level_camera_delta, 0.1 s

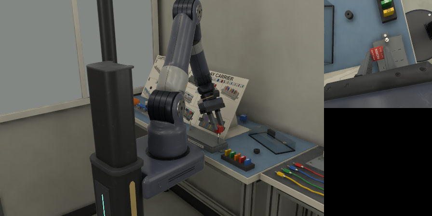R 230 543 1326, 27 88 -38, -82 0 -58, 27. Base. Camera 636, -1 32 95, 100 3 0

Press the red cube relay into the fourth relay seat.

R497517500501501501473
